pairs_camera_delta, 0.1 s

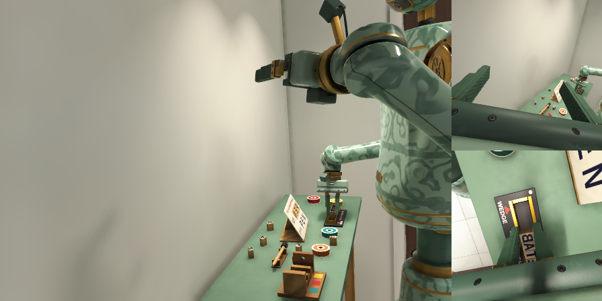R 408 233 1482, -1 100 -3, -92 1 39, 21. L 116 -122 672, -33 -6 94, 94 7 33, 110. Base. Camera 553, -9 -98 -17

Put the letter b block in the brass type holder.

R: position x=+0 y=+2 z=+1 rotation rx=+0.1 ry=+0.0 rz=+0.0 grip=-21 | L: position x=+0 y=+0 z=+0 | base forward=+0 left=+0 turn_left=+0.0
